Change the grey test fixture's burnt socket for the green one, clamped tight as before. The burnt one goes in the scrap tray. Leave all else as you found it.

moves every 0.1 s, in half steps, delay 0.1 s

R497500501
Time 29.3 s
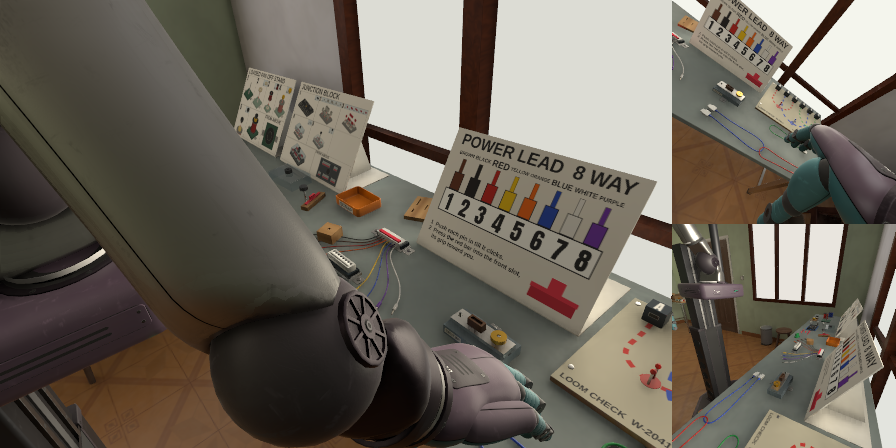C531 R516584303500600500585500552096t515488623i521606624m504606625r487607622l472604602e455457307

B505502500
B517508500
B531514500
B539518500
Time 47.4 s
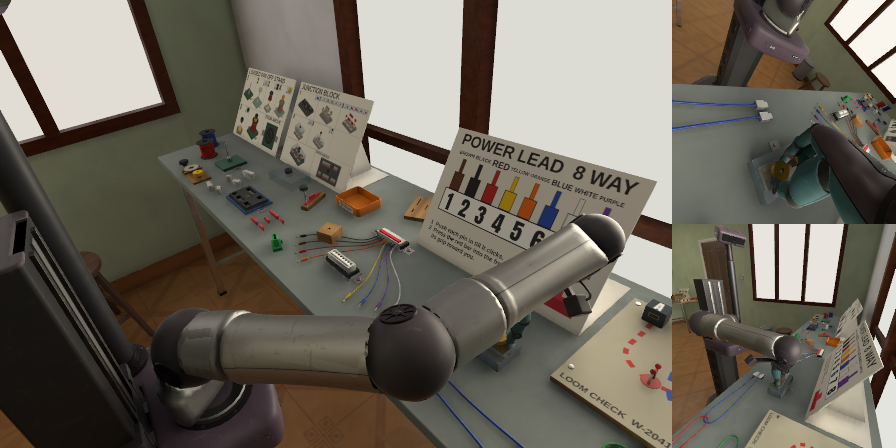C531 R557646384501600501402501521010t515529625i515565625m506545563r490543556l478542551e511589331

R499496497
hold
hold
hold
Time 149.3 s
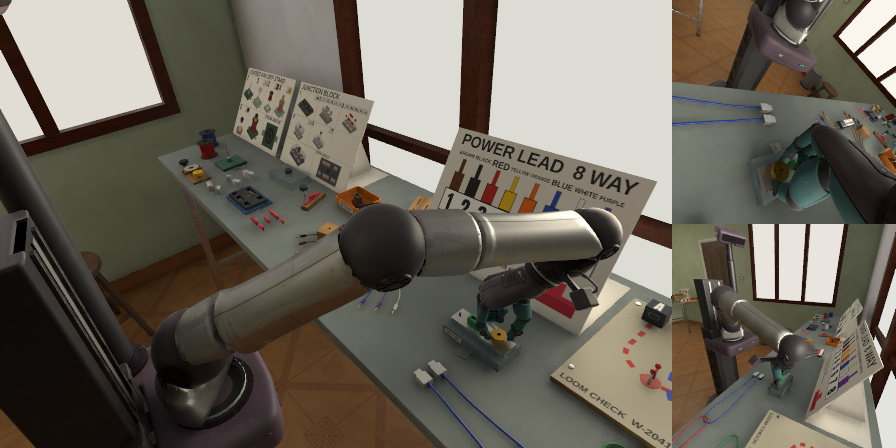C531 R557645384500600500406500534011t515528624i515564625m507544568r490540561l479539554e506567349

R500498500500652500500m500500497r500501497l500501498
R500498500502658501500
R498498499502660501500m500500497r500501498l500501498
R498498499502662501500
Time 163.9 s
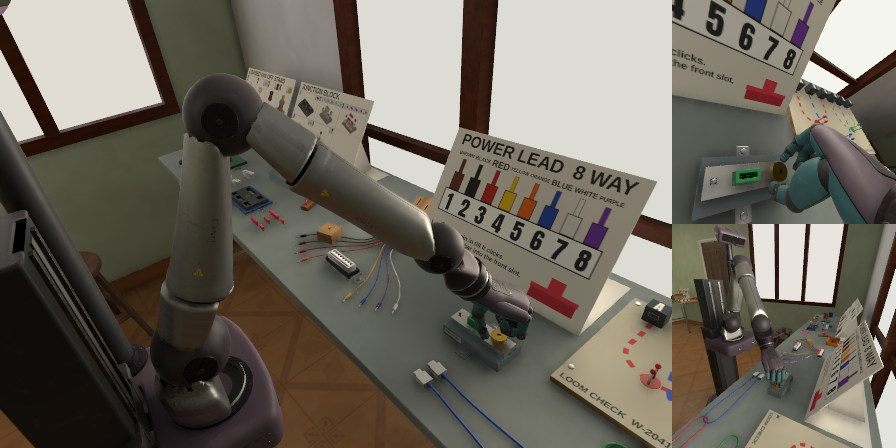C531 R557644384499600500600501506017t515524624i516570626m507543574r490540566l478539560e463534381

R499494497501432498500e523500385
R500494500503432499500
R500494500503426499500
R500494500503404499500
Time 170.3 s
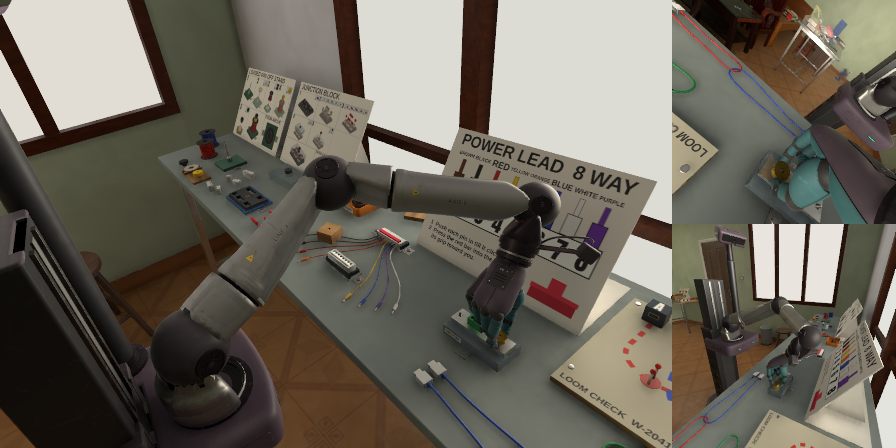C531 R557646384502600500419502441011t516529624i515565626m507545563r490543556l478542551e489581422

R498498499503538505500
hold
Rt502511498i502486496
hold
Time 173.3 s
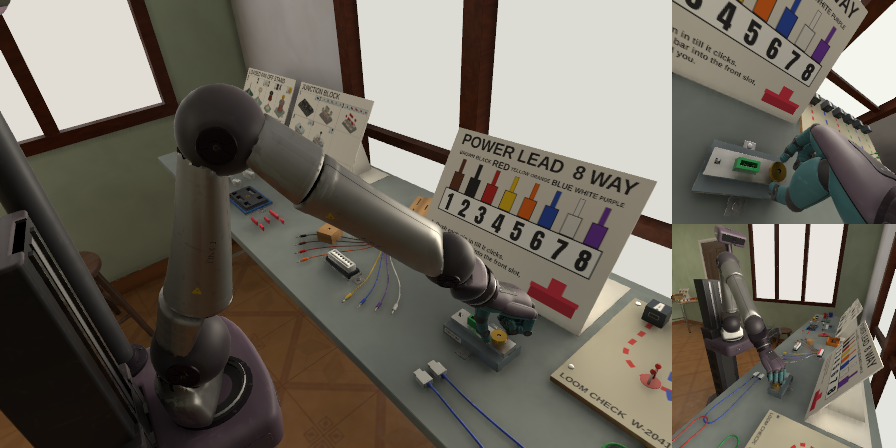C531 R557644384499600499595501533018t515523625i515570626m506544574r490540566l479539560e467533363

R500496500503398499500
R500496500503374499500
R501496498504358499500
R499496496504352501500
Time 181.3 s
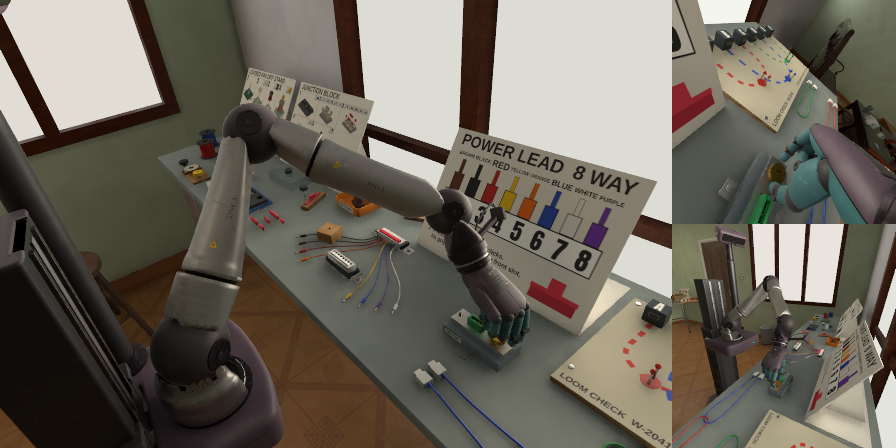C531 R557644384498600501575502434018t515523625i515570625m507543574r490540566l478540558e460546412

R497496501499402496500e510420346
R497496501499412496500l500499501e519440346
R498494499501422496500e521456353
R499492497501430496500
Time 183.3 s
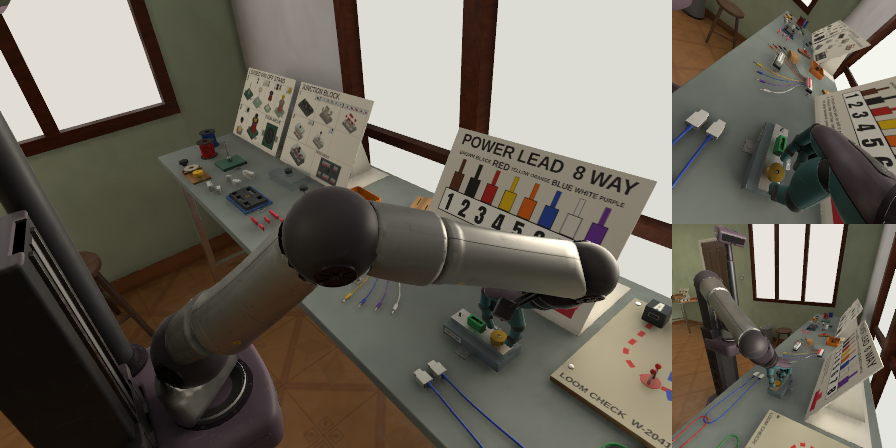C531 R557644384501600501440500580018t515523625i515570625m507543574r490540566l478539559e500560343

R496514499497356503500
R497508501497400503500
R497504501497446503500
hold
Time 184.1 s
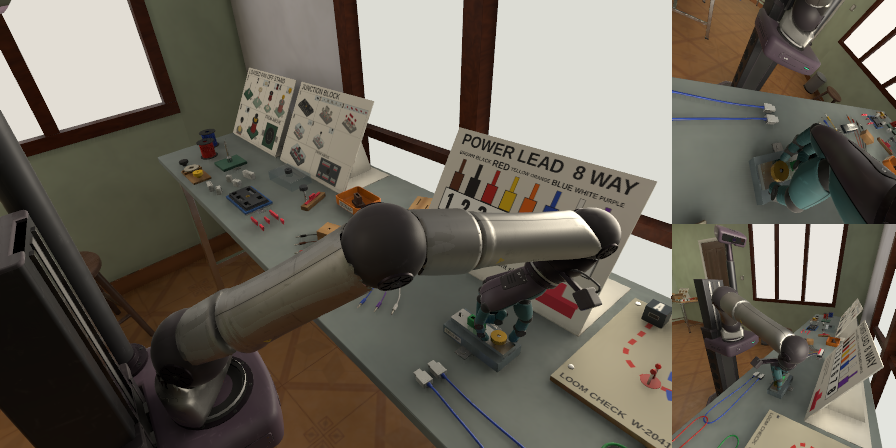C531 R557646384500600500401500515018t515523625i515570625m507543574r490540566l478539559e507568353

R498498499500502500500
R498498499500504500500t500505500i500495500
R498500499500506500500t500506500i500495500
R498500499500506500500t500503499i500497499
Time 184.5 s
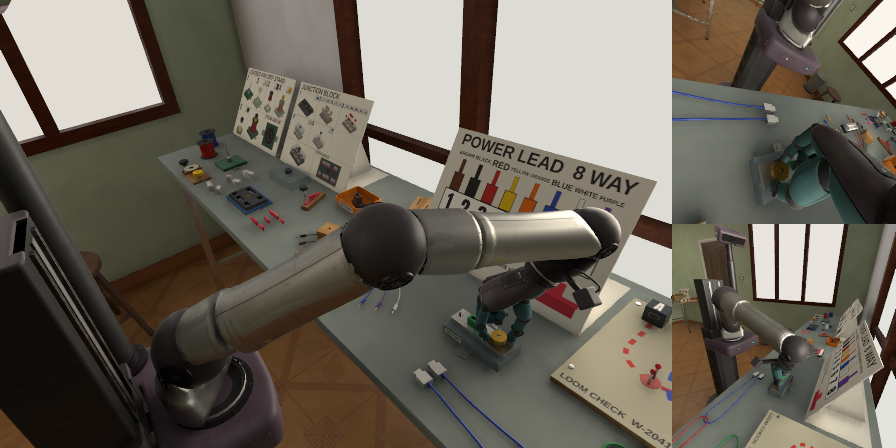C531 R557646384500600500401500515012t515527625i515567626m507543574r490540566l478539559e507568353

R498500499500506500500t501507498i501493498m500500499r500500498l501500499
R498500499500508500500t502511497i502489497m500500497r500500497l501500497
R498500499500512500500
R498500499500528500500m500500497r500500497l501501497
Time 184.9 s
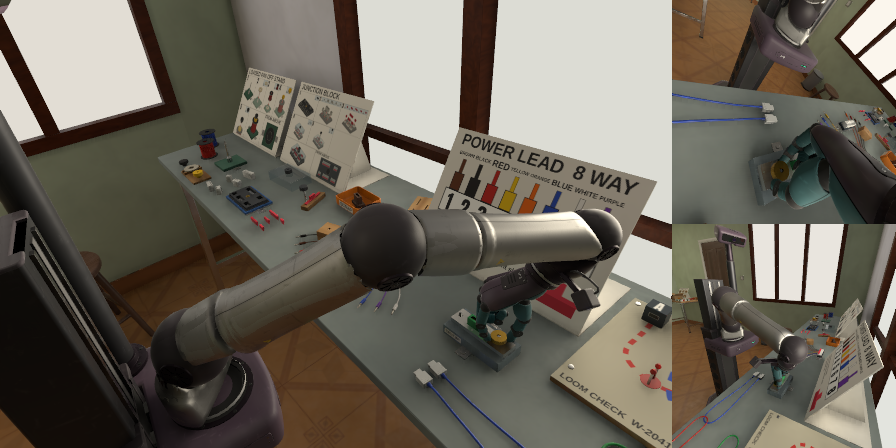C531 R557646384499600500402500519010t515529624i516565625m507543572r490540564l479539557e507568352

R498500499500568500500m500500497r500500497
R498500499501608498500m500500497r500500497l501501498
R498500499501638498500m500500497r500500497l500500498
R498500499500652500500
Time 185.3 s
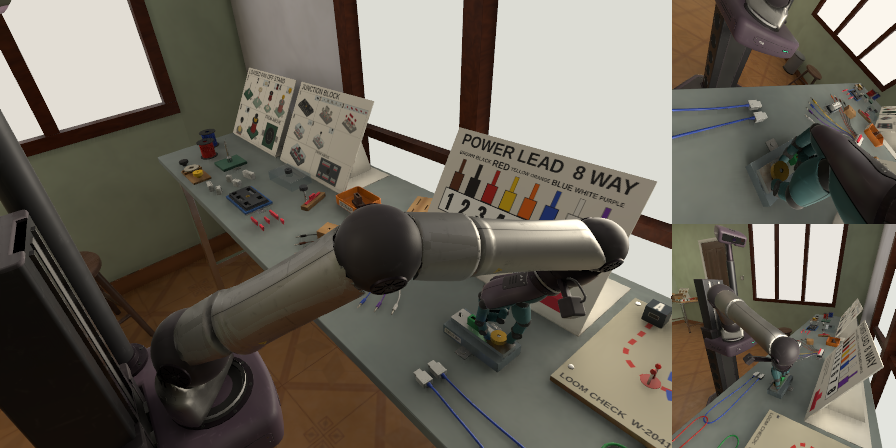C531 R557646384500600500412500547010t514529624i516565625m507543569r490540561l479540555e505566348

R498500499502658501500t503511497m500500497r500501497l500500498
R498500499502660501500
R498500499503660499500m500500497r500501498l500501498
R498500499501660498500
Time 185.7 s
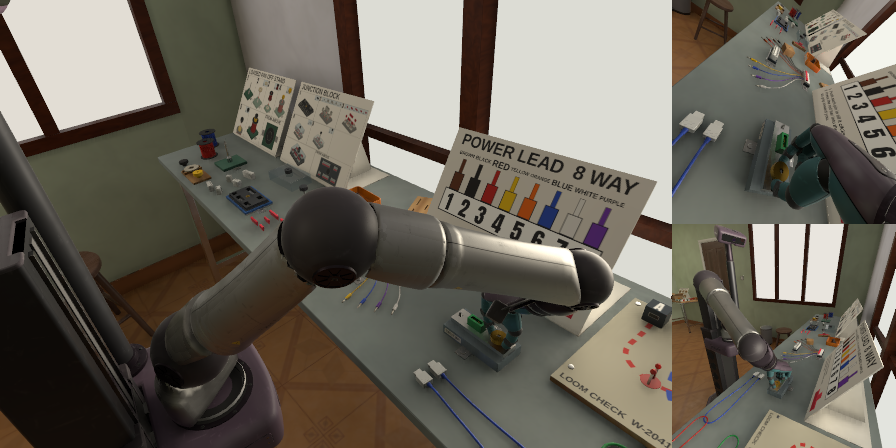C531 R557646384500600499487500599011t514528625i516564625m507543565r490541558l479540552e488549340

R497500497501660498500
R497500497501652498500t504512497i500493498m500502499r500501499l500501499
R497500497501630498500
R497500497501608498500
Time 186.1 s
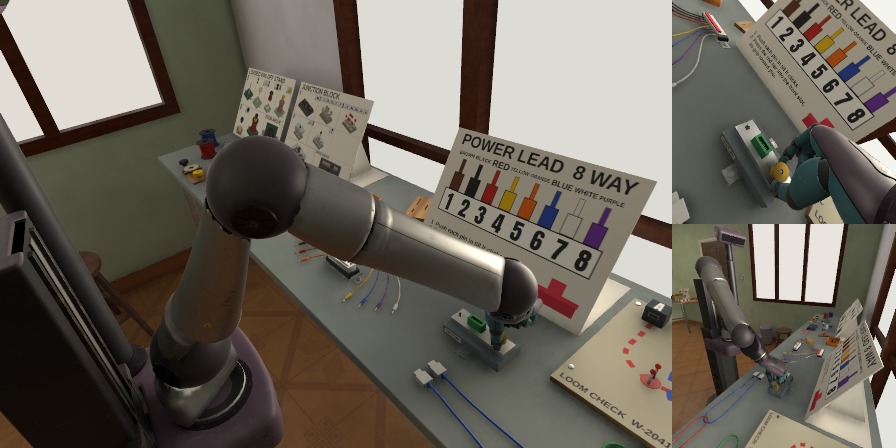C531 R557646384499600500559501581011t514527625i516563625m507544563r490541557l478541551e477540345

R496498499499592497500i501492498r499501499
R496498501499582497500e465480608
R497498501499574497500
R497498501501566498500e472496617
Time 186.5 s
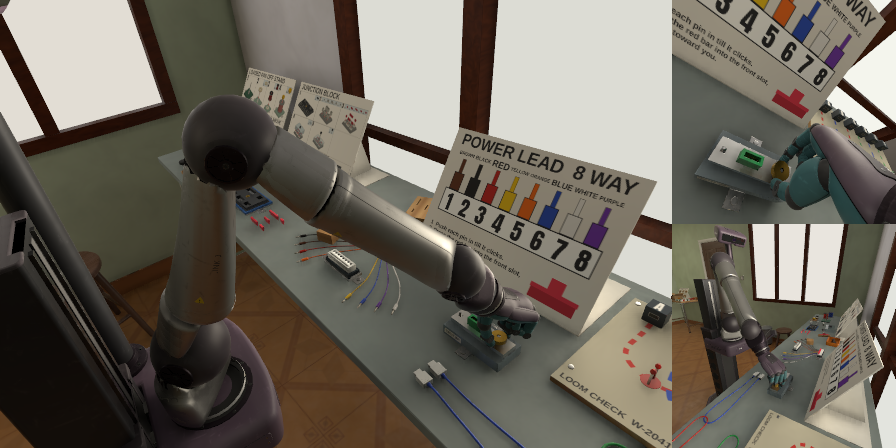C531 R557646384499600500593501537011t515529624i515565625m507545563r490543556l478542550e469534360

R498498499501562498500
R498498499498560499500e473512628
R499498497498562499500t503510498i501488497
R499498497498572499500e470538650
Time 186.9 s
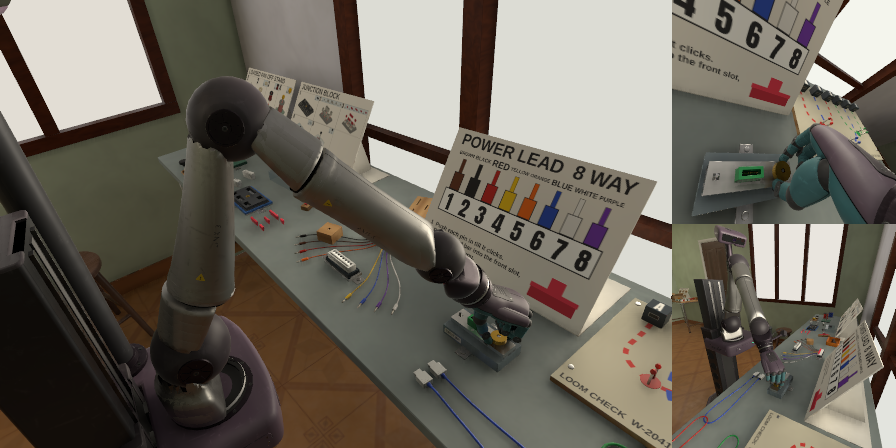C531 R557646384499600501600501499012t510529624i516567626m507545563r490543556l478542550e464535384

R497498495498582499500
R497498495498590499500
R496498492496608501500
R497496491496630501500
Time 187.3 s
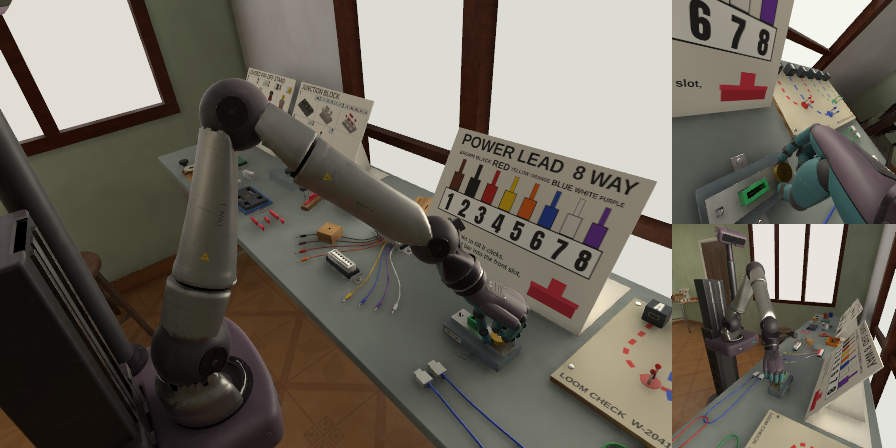C531 R557646385500600502593501464013t502528623i519568626m507545563r490543556l478542550e461541402

R493496489495648503500e518652655
R490498484495658503500
R483498482495662503500
R475498481496664505500t500503499i496490496
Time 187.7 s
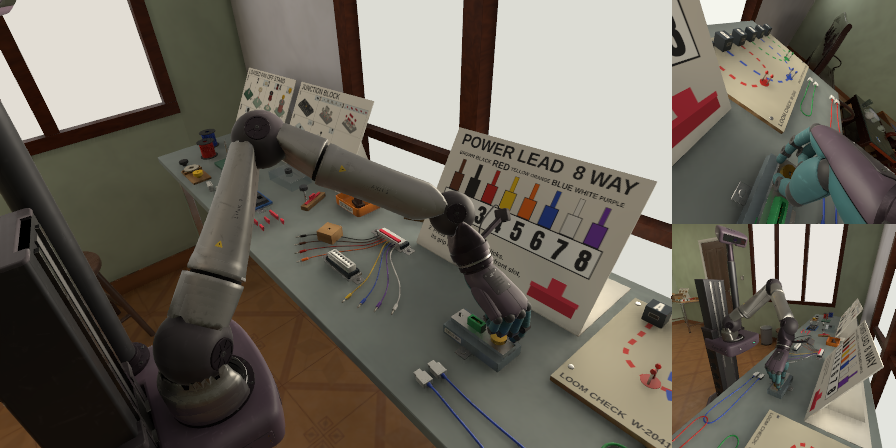C531 R560646386502600503547502412002t515537622i520564626m507545563r490543556l478542550e463561426

R480498491497664503500t499503499i498495498
R484502499500662506500
R487502502500644506500
R488502505500618506500t495508498i500493498
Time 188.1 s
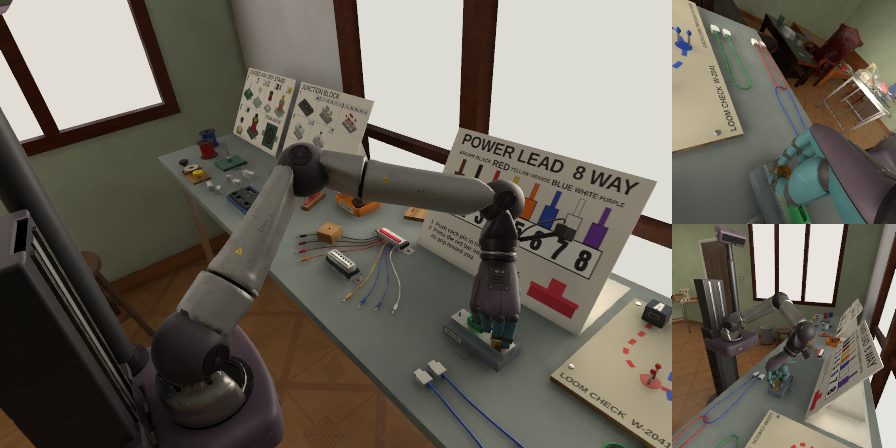C531 R558646383503600500460501409005t521533624i517561625m507545563r490543556l478542550e480578427

R489502507502596507500t497509498
R491502508503584505500
R493502508503564503500
R493500508503540503500
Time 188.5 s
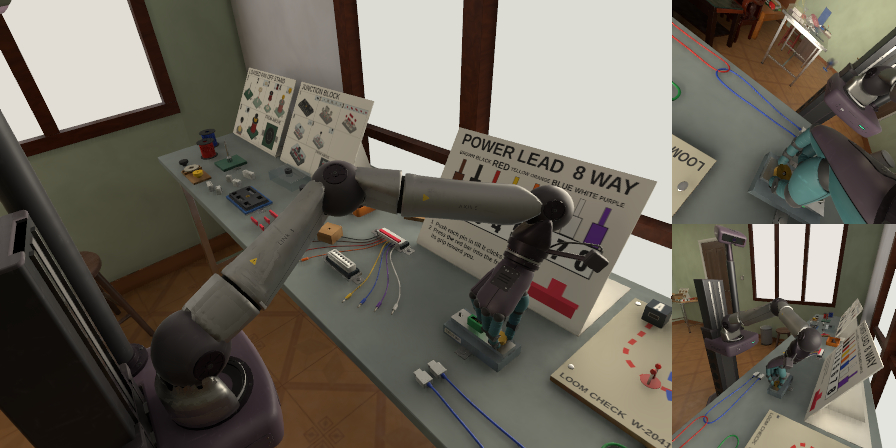C531 R558646383501600499415500448009t518530625i516562625m507545563r490543556l478542550e493583418

Rt501512497
hold
hold
hold
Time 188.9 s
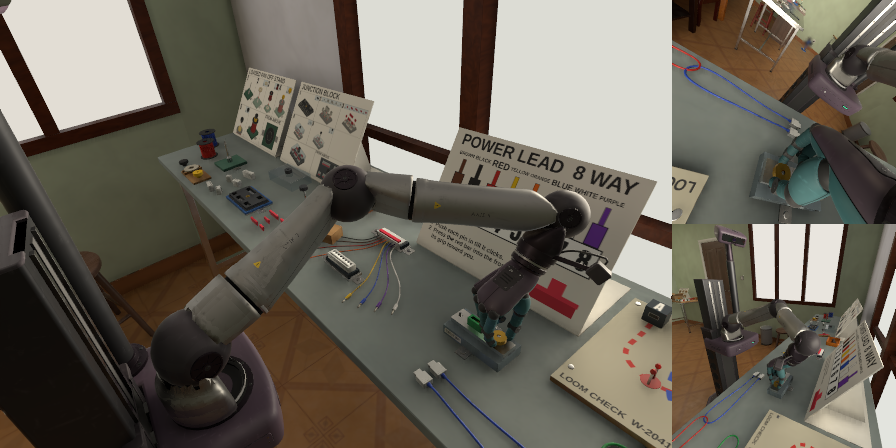C531 R557646383500600499407500463010t518529625i516564625m507545563r490543556l478542550e497584415

Rt500509498i500493499
R496498507t500503500i500498500
R496496507t500499500i500501500e499492496
R496490505t500497500i500503500e498486493
R497480503t499494499i500505499m500500501r500500501e499482491
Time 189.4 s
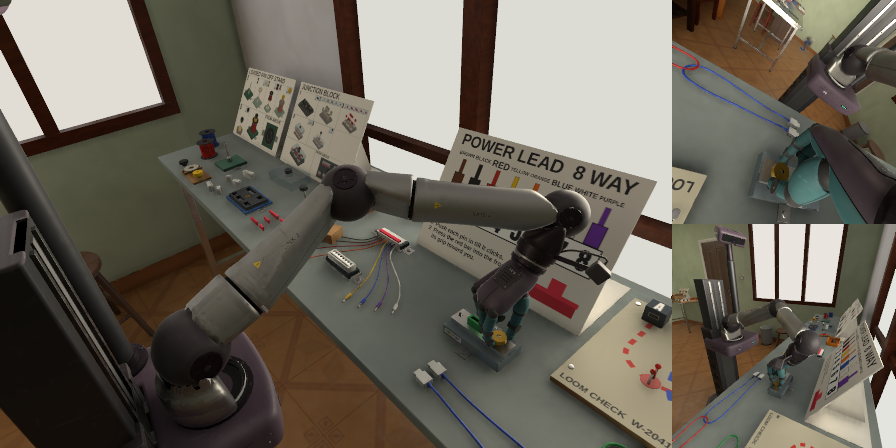C531 R557645384500600500407500463013t519528625i516566626m507545563r490543556l478542550e497584415

R497468501500498500500t498482499i500518499m500499505r500497503l500499501e499480491
R496456499500494500500t498477499i500523499m500499506r500498506l501498505e492472491
R492446498500488500500t498483500i500516500m499500506r500499504l501497505e482460492
R480438496500468500500t499493500m499500506r500500506l501499506
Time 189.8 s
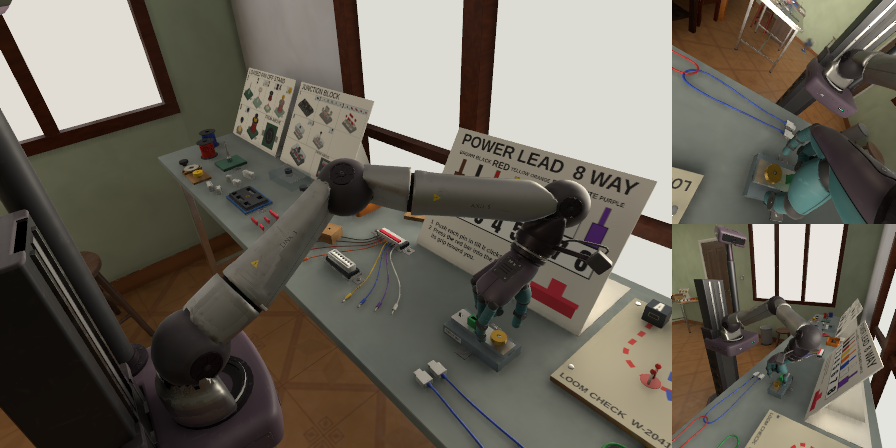C531 R557639384500600500408500461046t516506624i516588625m507544569r490540561l478539555e495578413

R466434493500446500500t499499500m500499505
R452432493500424500500r500501503l500501503
R444432490500410500500i499500500r500500502l500500502
R442436490498406499500
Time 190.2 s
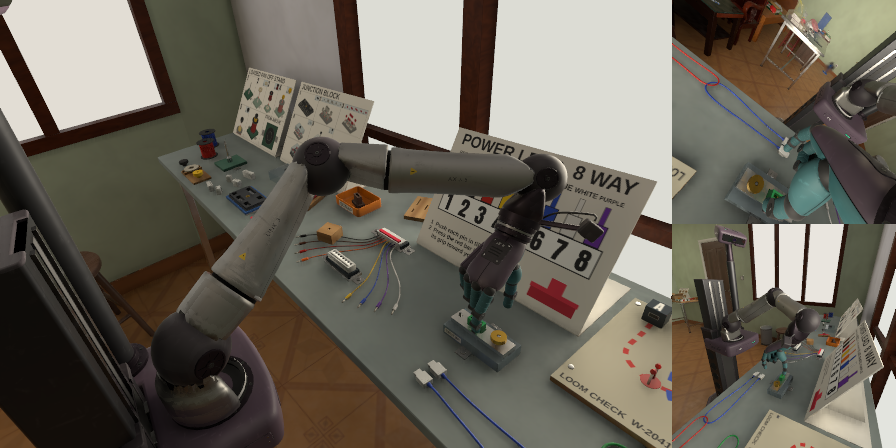C531 R551629383500600501427501431047t515504624i515589625m507543574r490541565l478539559e482567418

R445446488497410501500
R456462492497428501500
R469476492497448501500
R483488494497470501500
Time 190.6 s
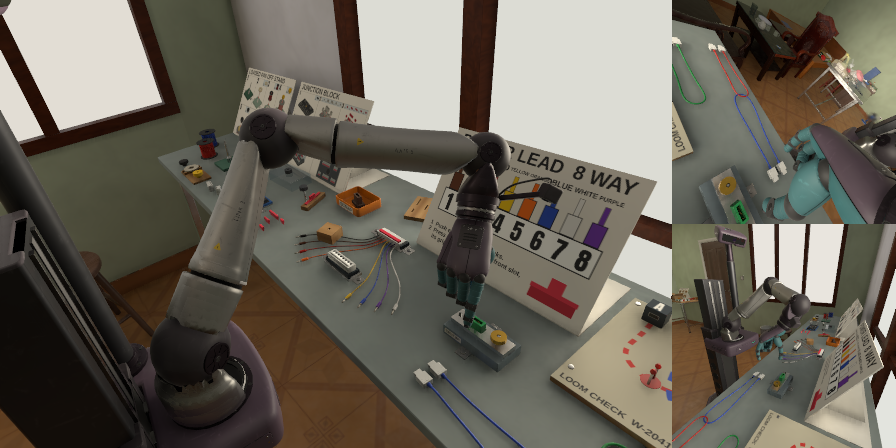C531 R543622382500600500462500407047t515504624i515589625m507543574r490540566l478539560e464555419

R490494497
R497498497500494500500
R499498497
hold
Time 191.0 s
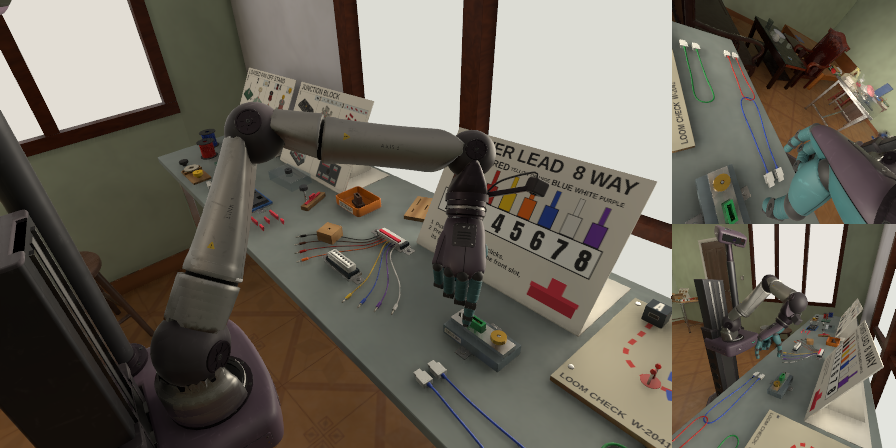C531 R542621382500600500469500405047t515504624i515589625m507543574r490540566l478539560e462554419

hold
hold
hold
R499500497
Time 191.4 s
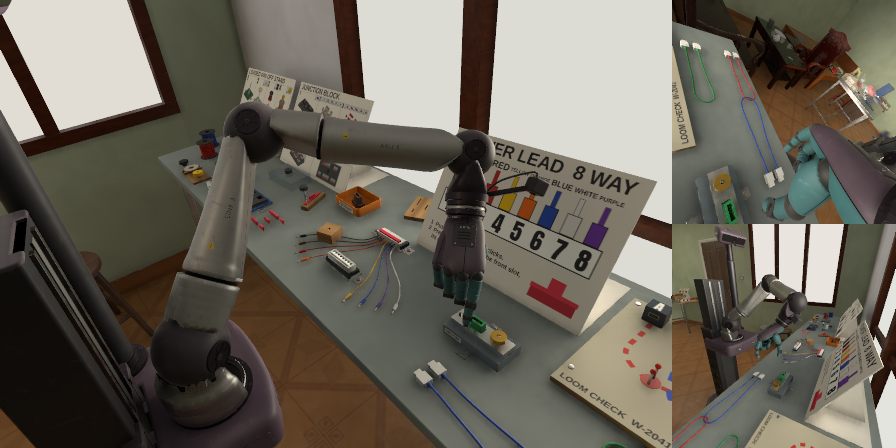C531 R542621382500600500469500405047t515504624i515589625m507543574r490540566l478539560e462553419

hold
R499500496
hold
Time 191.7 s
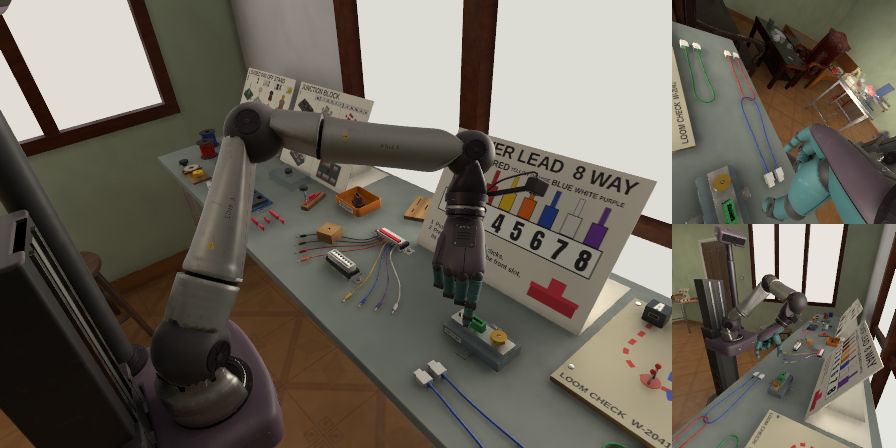C531 R542621382500600500469500405047t515504624i515589625m507543574r490540566l478539560e462553419

hold
hold
hold
hold
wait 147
done
